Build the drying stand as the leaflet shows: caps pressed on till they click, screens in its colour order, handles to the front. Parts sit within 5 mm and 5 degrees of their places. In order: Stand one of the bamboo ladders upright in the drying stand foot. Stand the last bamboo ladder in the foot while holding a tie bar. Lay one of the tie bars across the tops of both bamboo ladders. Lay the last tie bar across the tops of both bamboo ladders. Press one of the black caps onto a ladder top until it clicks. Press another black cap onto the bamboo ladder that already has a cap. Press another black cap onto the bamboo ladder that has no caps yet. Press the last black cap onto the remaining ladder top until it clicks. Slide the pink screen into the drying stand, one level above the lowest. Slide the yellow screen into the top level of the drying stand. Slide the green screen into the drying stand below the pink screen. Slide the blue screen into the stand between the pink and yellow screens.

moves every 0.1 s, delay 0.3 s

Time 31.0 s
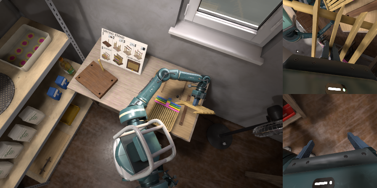C569 R577924208549584523567481429110e550807172 L593781333474552419577562515008e533738376

B486522581
B485523583
B485523585
B485523585
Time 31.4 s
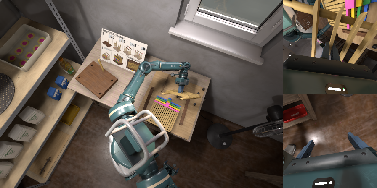C569 R578924233543584532580481443110e558807192 L569781358491552415573562530008e502738388

B486523583
B486523581
B487521577
B487520571
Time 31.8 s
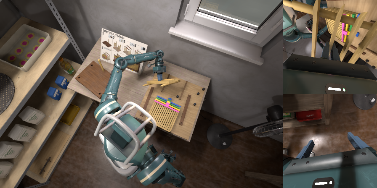C569 R572924262534584542591481464110e563807217 L533781381512552415563562547008e461738395

B488518566
B490516558
B492514550
B494512540
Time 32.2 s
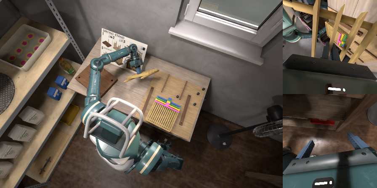C569 R559924289523584549597481488110e560807246 L492781396532552421550562561008e414738390

B495509532
B496506522
B498503512
hold
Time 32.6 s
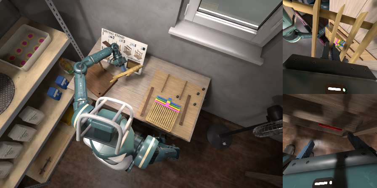C569 R549924303516584551598481501110e557807259 L468781399543552426541562567008e394738383

hold
hold
hold
L499499499
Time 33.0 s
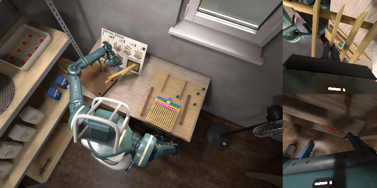C569 R546924306514584552598481504110e556807262 L462781399545552427539562568008e391738382

L494498496497498501500
L488497493493495502500
L481495490490493503500
L477494488488492504500
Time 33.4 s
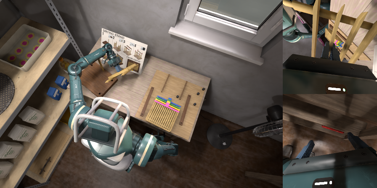C569 R546924306514584552598481504110e556807261 L462781399545552427539562568008e390738382

L474493487486491504500
L472493487484490504500
L472494488484489505500
L473494489484490505500
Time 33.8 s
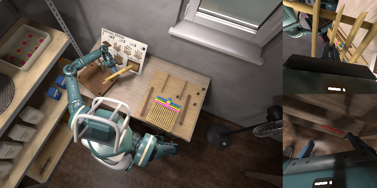C569 R546924306514584552598481504110e556807262 L454779395550543425528574561008e378739378

L474494491484490504500
L474495493484490503500
L475497495484490504500
L476497497484491504500
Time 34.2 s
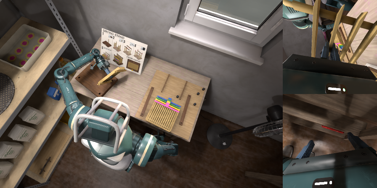C569 R546924306514584552598481504110e556807262 L443777390559529425515588546008e365741372

L478498500483491503500
L479499503483490502500
L481503507484491502500
L483506510485492501500
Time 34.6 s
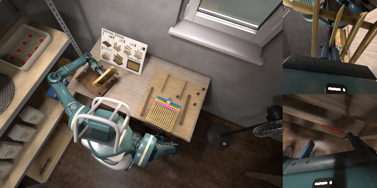C569 R546924306514584552598481504110e556807262 L432775388569516429505597526008e357743365

L489515508489494501500
L495521504494497500500
L499517501498499500500
L500508501
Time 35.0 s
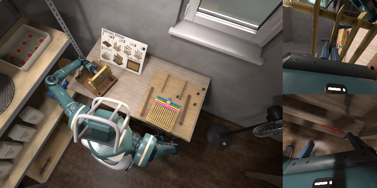C569 R546924306514584552598481504110e556807262 L425777391577502436501600504008e354746363

L500502500
hold
hold
hold
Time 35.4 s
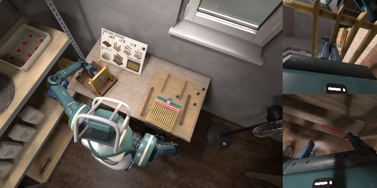C569 R546924306514584552598481504110e556807262 L424783392578500438500600500008e356747364

hold
hold
L501499500
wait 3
L500503498
L499506497500499500500
L499508498
L499508500
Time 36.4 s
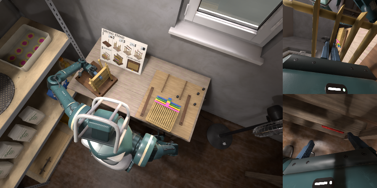C569 R546924306514584552598481504110e556807262 L424783391578500438500600501008e356747364

L500510500
L500512500e505501504
L500515500e508502507
L500518500
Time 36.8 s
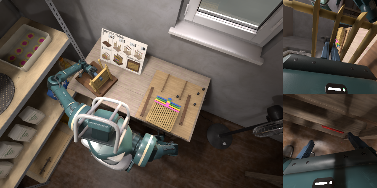C569 R546924306514584552598481504110e556807262 L424787391579500438500600501008e356749365

L500516500
L500511500
L500506500
L500503500
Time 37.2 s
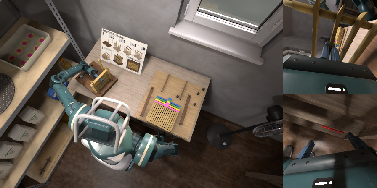C569 R546924306514584552598481504110e556807262 L424794391579500438500600500008e359750367

L500501500
hold
hold
L500500500500500500515
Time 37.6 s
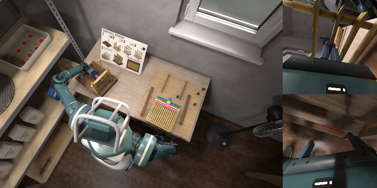C569 R546924306514584552598481504110e556807262 L424795391579500438500600500008e360751368

hold
hold
hold
hold
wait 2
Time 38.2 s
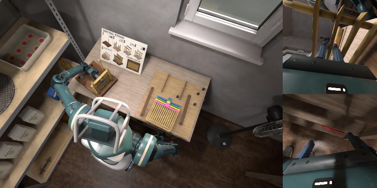C569 R546924306514584552598481504110e556807262 L424795391579500438500600500023e360751368

hold
L488500509
L474500517
L464498509500498501500
L461496491499495500500
L462494472499493500500
L466496460499493501500
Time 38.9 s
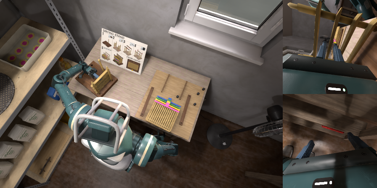C569 R546924306514584552598481504110e556807262 L417795395579500439500600500023e360752368

L471499454498493501500
L472502452496492501500
L475508452494491501500
L479514454493491501500
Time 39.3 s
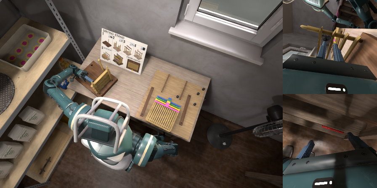C569 R546924306514584552598481504110e556807262 L404794385584500445499600499023e347749356

L484524457490491501500
Re500501500 L491533462488491502500e499494497
L500542470486492502500e507502520
L508547477485493502500
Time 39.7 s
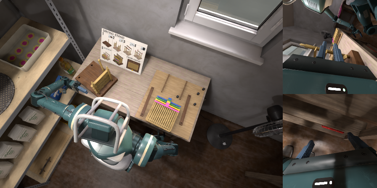C569 R546924306514584552598481504110e556807262 L393797365590498457498600491023e335747335

L514551483485494502500e520529535
L516553486485495502500e522539530
L518553487485497503500e521545520
L518552485486498504500e521545513
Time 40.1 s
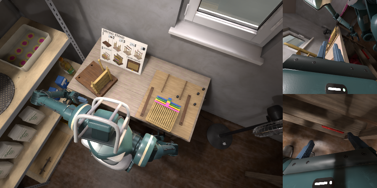C569 R546924306514584552598481504110e556807261 L393815351595492470498595470023e340751344

L519550484488500506500
L519546484490502507500
L517537486492503507500
L513528488495504506500
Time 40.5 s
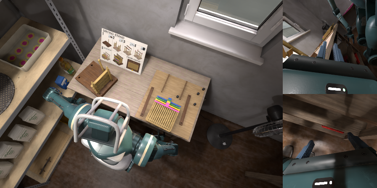C569 R546924306514584552598481504110e556807261 L401837346597490476497587451023e349770351

L507515493
hold
L500500500500500501500
hold
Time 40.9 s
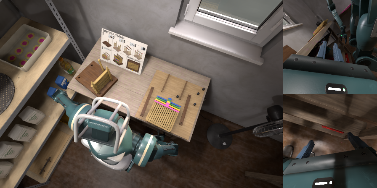C569 R546924306514584552598481504110e556807261 L407852340596495472487581443023e354779352

hold
hold
B494496499
B482489498
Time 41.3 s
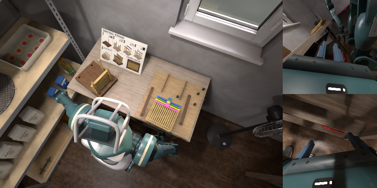C569 R546924306514584552598481504110e556807261 L408852340596496472486581443023e354779352

B469480496
B459473495
L500500499 B452469494
B448468494
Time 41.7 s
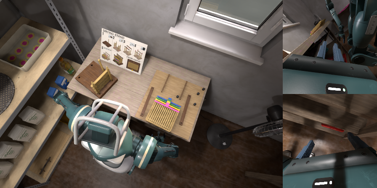C569 R547924298515584552598481504110e557807253 L409852333596496471486581443023e356779345

B448467493
B452470494
B460474495
B470481496
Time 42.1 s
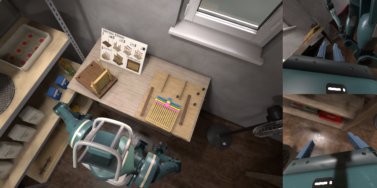C569 R550924275515584552598481502110e559807234 L412852312595496470485581443023e359779328

B482489498
hold
hold
hold
